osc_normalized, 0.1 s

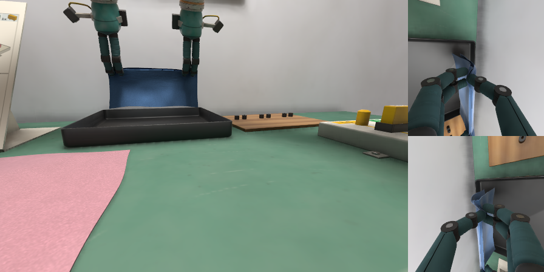R 759 -121 154, 47 1 -88, -88 2 -47, 0, tips 0 9 140, 12 20 145, -12 19 145. L 761 71 154, 48 0 -88, 88 -1 48, 0, tips 0 -7 141, 12 -22 145, -12 -21 146. Base. Head -14 14. Camera 179 -23 102, 94 -24 -25, -25 -97 0

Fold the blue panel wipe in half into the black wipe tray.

[0.046, -0.005, -0.027, 0.000, 0.000, 0.000, 1.00, 0.000, 0.000, 0.000, 0.000, 0.000, 0.000, 0.000, 0.000, 0.000, 0.041, -0.001, -0.021, 0.010, -0.007, -0.001, 1.00, 0.000, 0.000, 0.000, 0.000, 0.000, 0.000, 0.000, 0.000, 0.000, 0.000, 0.000, 0.000, 0.000, 0.000]
